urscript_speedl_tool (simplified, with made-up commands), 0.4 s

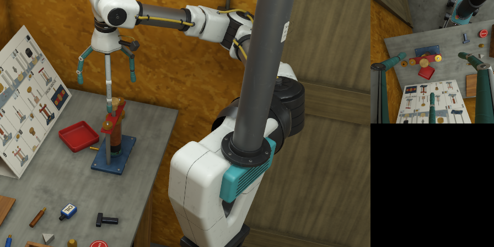R -146 971 1234, 0 100 0, -78 0 -63, 159, tips 0 -86 200, 74 43 200, -74 43 200. Base. Camera 2078, 5 66 75, 100 -8 0

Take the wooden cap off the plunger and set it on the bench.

speedl(in_tool([-0.030, -0.039, 0.005, 0.00, -0.01, 1.50]), a=5)
rq_move(70)
set_thumb([0.000, 0.038, 0.000])
set_index([-0.031, -0.017, 0.000])
set_middle([0.032, -0.018, 0.000])
set_base([0.000, 0.000, 0.000])
